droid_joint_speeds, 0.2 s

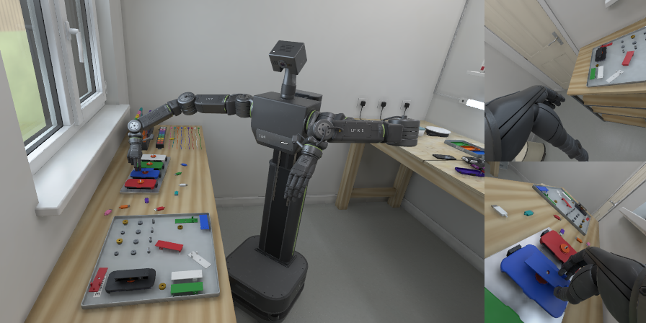R joints 76 76 -106 53 147 -60 -91, 452 -563 864, -2 1 -100, 71 71 -1, 19, tips 12 24 105, 20 54 105, 5 56 105, -9 36 48, -18 35 43. L joints 133 71 -125 126 73 -66 58, 476 272 1083, 0 0 -100, -100 0 0, 81, tips 13 10 103, 18 -89 104, 3 -90 105, -11 -90 102, -24 -88 86. Torso joints 734. Base. Camera 1231 556 1525, -76 -50 -42, -57 81 8

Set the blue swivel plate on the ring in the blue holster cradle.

[0.00, 0.00, 0.00, 0.00, 0.00, 0.00, 0.00, 0.96, 0.010, 0.003, 0.000, 0.000, 0.000, 0.000, 0.000, 0.000, 0.000, 0.000, 0.000, 0.000, 0.000, 0.000, 0.000, 0.00, 0.00, 0.00, 0.00, 0.00, 0.00, 0.00, 0.00, 0.000, 0.000, 0.000, 0.000, 0.000, 0.000, 0.000, 0.000, 0.000, 0.000, 0.000, 0.000, 0.000, 0.000, 0.000, 0.000, 0.000, 0.000, 0.00]
